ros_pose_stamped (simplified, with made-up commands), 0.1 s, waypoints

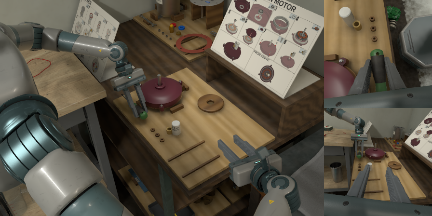R 564 -224 251, 19 95 -25, 98 -21 -3, 40. L 511 247 61, 0 -47 -88, -100 -1 0, 33. Base. Camera 50 -782 1055, 36 66 -66, 84 -54 -8
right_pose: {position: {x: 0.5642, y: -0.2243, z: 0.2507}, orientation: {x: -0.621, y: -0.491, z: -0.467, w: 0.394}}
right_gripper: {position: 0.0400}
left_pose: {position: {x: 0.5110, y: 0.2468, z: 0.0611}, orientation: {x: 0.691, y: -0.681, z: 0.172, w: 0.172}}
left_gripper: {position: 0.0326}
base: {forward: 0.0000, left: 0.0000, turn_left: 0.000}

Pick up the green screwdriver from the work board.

right_pose: {position: {x: 0.5628, y: -0.1943, z: 0.2414}, orientation: {x: -0.640, y: -0.451, z: -0.450, w: 0.430}}
left_pose: {position: {x: 0.5263, y: 0.2368, z: 0.0894}, orientation: {x: 0.722, y: -0.644, z: 0.188, w: 0.168}}
left_gripper: {position: 0.0226}
base: {forward: -0.0002, left: 0.0002, turn_left: 0.000}
